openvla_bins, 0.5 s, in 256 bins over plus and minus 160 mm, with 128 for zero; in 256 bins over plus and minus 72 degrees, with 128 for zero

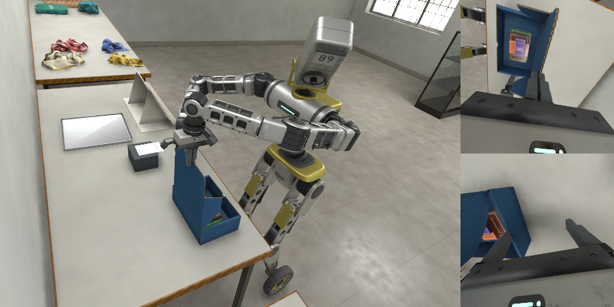R -189 74 1239, -2 90 43, -55 -37 75, 110. L -131 28 950, -16 80 57, -83 21 -51, 2. Base. Camera 892, 14 -80 -58

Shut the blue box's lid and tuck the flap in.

126 140 136 128 128 128 255 138 127 136 117 117 140 0 128 128 128
